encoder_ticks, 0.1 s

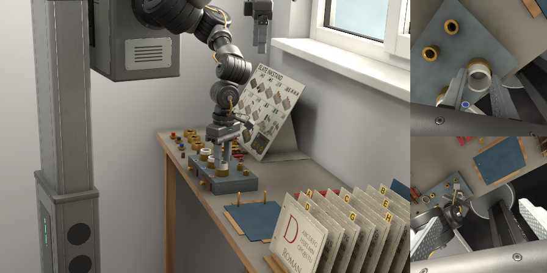R joints 143 15 -125 132 -43 27 -132, 379 -136 457, 0 0 -100, -45 -89 0, 110. L joints 74 -4 -117 97 -66 -19 -57, 361 4 85, 0 0 -100, -93 -37 0, 33. Torso joints 895. Base. Camera -502 -1456 701, 46 84 -30, 88 -47 3
3679,2223,621,3546,1553,2360,551,110,2892,2005,717,3156,1297,1831,1394,33,895,0,0,2048

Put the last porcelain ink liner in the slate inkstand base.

3680,2224,620,3543,1553,2363,548,110,2875,2005,706,3134,1311,1824,1375,24,895,0,0,2048
